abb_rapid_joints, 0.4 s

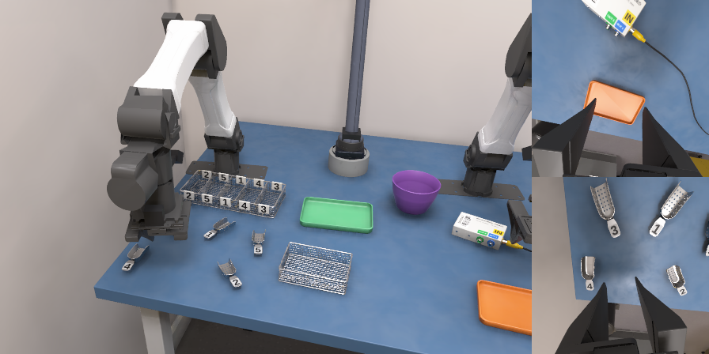R joints -3 29 82 69 90 -16, 416 -332 62, 1 -1 -100, -21 98 -1, 46. L joints 1 25 77 78 90 -1, 398 296 109, 0 -1 -100, 4 100 -1, 75. Camera 1067 -59 580, -86 -12 -50, -14 99 1
T_ROB_R: MoveAbsJ [-3.2,28.9,81.7,69.1,90.3,-15.5], vmax, fine, tool0;
T_ROB_R: g_MoveTo 46.4;
T_ROB_L: MoveAbsJ [0.7,24.8,77.1,78.4,89.7,-1.4], vmax, fine, tool0;
T_ROB_L: g_MoveTo 75.0;

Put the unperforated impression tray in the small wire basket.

T_ROB_R: MoveAbsJ [-11.0,30.0,81.1,68.9,90.0,-10.7], vmax, fine, tool0;
